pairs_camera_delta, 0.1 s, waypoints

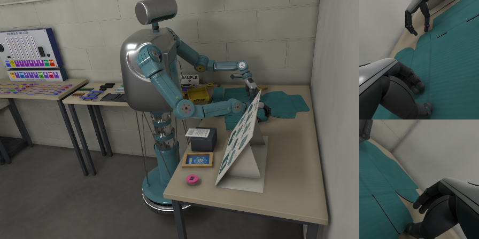R 472 -13 1566, 54 67 51, 79 -61 -4, 30, tips 14 24 125, 21 69 126, 4 70 125. L 470 -135 1807, 14 89 42, -39 -34 85, 29, tips 15 -25 123, 21 -70 125, 4 -70 125. Base. Camera 811, -12 -87 -47

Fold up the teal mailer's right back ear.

R: position x=+2 y=-8 z=+5 rotation rx=-0.1 ry=-0.5 rz=-0.1 grip=-1 thumb thumb_x=+1 thumb_y=+0 thumb_z=+0 middle middle_x=+0 middle_y=+0 middle_z=+0 | L: position x=-1 y=+7 z=+5 rotation rx=+0.2 ry=-0.3 rz=+0.2 grip=+1 thumb thumb_x=+0 thumb_y=+0 thumb_z=+0 index index_x=+0 index_y=+0 index_z=+0 middle middle_x=+1 middle_y=+0 middle_z=+0 | base forward=+0 left=+0 turn_left=+0.0
